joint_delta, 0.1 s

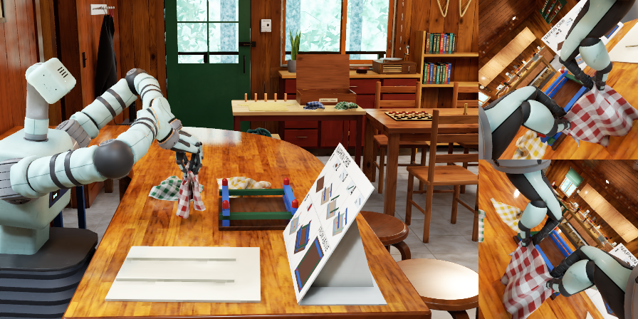R joints 105 49 -66 112 96 -90 98, 503 9 1154, 6 11 -99, 93 35 10, 0, tips 13 28 104, 18 39 105, 4 43 105. L joints 128 67 -99 122 95 -70 105, 502 90 1154, 10 -11 -99, -99 11 -11, 0, tips 13 -28 105, 19 -39 105, 6 -40 105. Torso joints 263. Base. Camera 695 -1695 1626, -3 97 -24, 100 3 0

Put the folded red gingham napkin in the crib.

R491480498472468510484500t503529486i496481489m500492495 L493502487481480519480500t503471486i496518489m498508495 B500500500
